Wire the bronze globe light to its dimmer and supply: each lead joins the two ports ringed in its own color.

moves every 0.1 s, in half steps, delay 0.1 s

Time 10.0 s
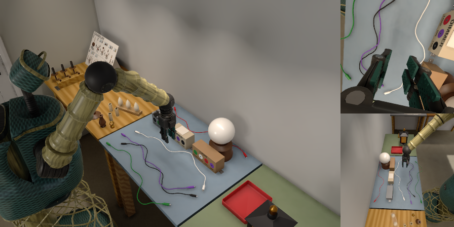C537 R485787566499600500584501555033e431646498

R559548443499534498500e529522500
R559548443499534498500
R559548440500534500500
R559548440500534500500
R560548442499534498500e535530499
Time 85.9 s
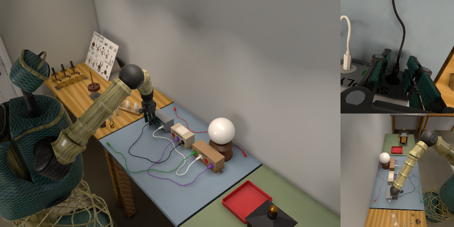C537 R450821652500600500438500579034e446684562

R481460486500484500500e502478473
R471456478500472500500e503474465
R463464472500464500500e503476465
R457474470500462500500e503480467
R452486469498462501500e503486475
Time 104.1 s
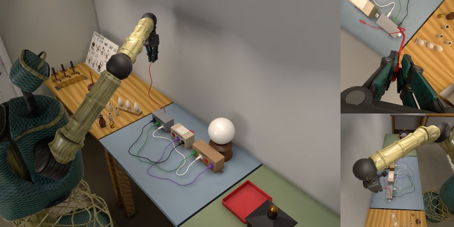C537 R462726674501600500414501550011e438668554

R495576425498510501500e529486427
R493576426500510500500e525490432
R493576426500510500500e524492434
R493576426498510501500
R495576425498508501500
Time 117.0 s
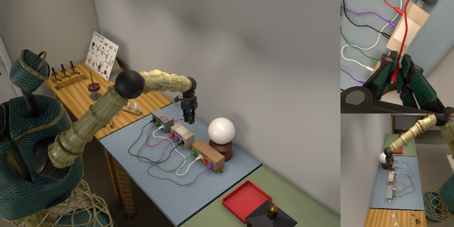C537 R511783598500600500556500583011e451665512

R484510415500464500500e502496411
R483512411498464501500e504502410
R483512411498462501500
R482514414498462501500
R482514414498462501500
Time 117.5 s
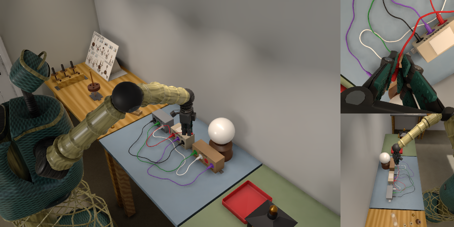C537 R506786574500600500524500597011e451665488

R484512413498462501500e495512408
R485514414498464501500e495518408
R486520419500464500500e495520415
R493530433500462500500e502526432
R501542450498462501500e512534452
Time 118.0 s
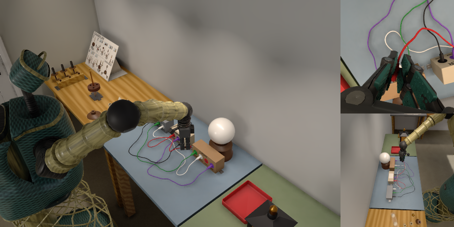C537 R503790554500600501493499600011e450668469

R511558465498464501500e525542472
R520570475497464499500e532546487
R526574485499462498500e537552495
R531572489500462500500e538554499
R537566488502464499500e535552499
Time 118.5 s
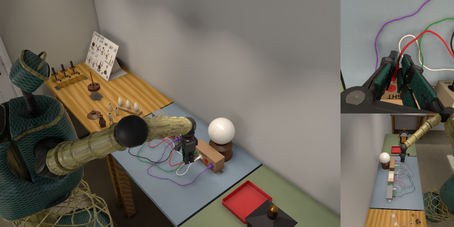C537 R507807547500600500459500591011e456680461

R539558487502466499500e531550497
R531540489499474498500e522538498
R520524494499484498500
R511510498
hold
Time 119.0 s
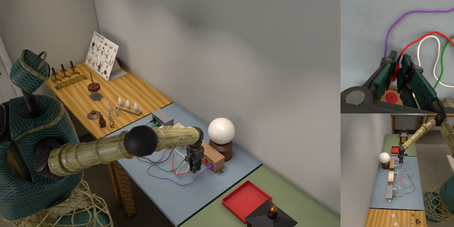C537 R516819544500600500439500579011e464692461

hold
R498498501500498500500
hold
R498498501500500500500
R499500503
R505502511
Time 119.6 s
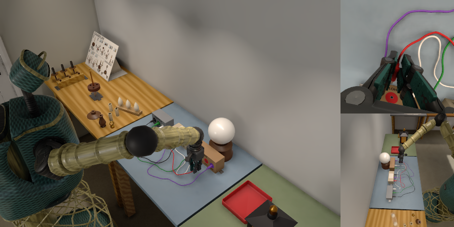C537 R516819544500600500438500579011e464691461

R511506521
R520510535
R527510542
R526508536
R521502525
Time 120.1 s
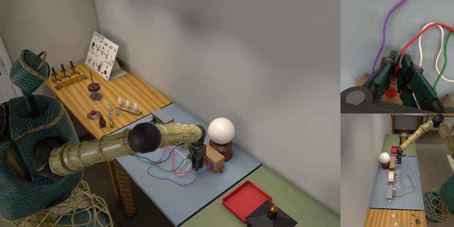C537 R520821552499600499438500579011e468694470

R517498515
R515500512e507512507
R515500512
R515500512
R517498515
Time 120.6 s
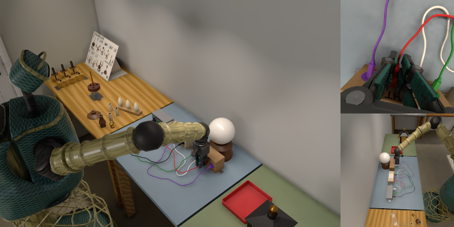C537 R524821555499600499438500579011e470696473

R518498517
R516500514
hold
R513500513
hold
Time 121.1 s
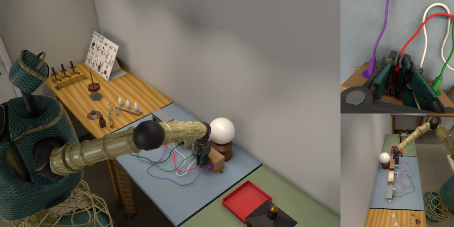C537 R525821556499600499438500579011e470697474

hold
R504500507
R497500499
R495500496
hold
R496498500
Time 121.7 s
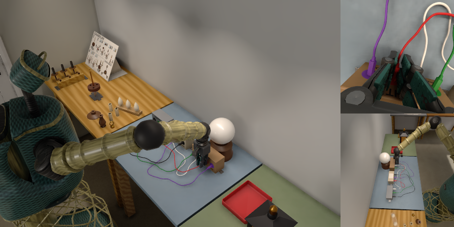C537 R525821555500600500438500579011e469695473

R497498499
R496498498500500500523
hold
hold
R499498503
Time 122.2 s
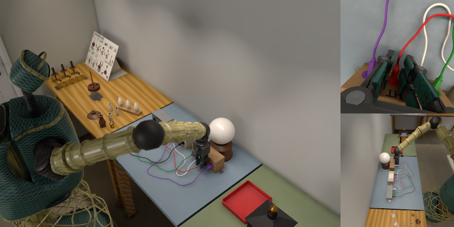C537 R525821555500600500439500579034e469695473

R499498503
R496488500
R491476494e493492481
R478458484
R463446472500500500540
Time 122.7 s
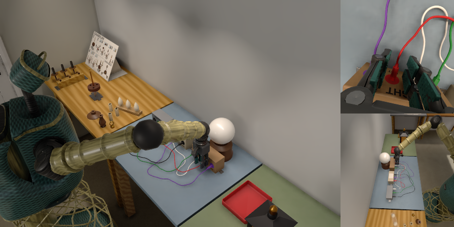C537 R524818554500600500439500579034e467693469

R449434461500500500540
R440430455500500500540e450458430
R436428453501500502532e445462426
R436430453e445466429
R441436457e446470435
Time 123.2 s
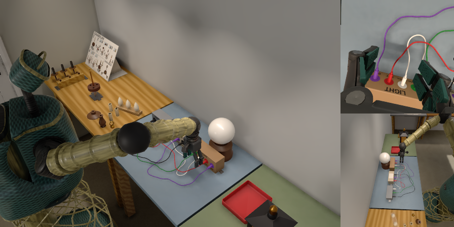C537 R509800543501600501439500579080e453681451

R450442463498500501500e453476445
R464458473e465486461
R478476484
R488490493
hold
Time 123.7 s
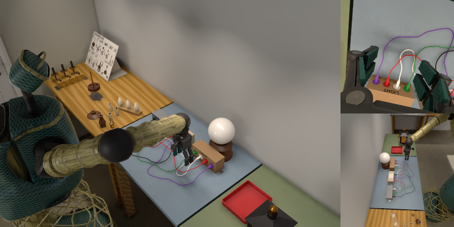C537 R499789535500600500439500579080e445678442

hold
R500500500
hold
hold
hold
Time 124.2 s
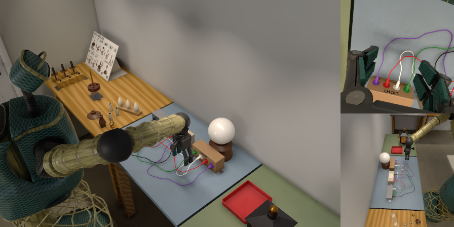C537 R499789535500600500439500579080e445678442

hold
hold
hold
hold
hold
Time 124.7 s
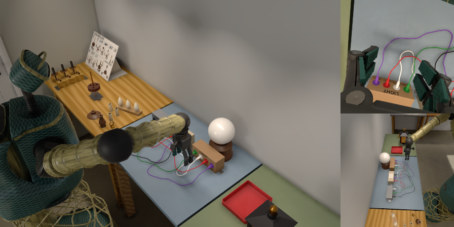C537 R499789535500600500439500579080e445678442

hold
hold
hold
hold
hold
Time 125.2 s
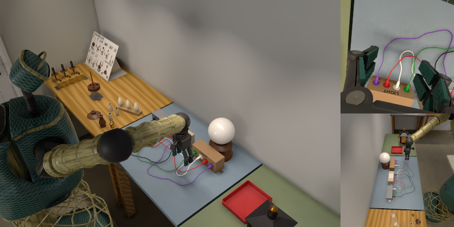C537 R499789535500600500439500579080e445678442

done
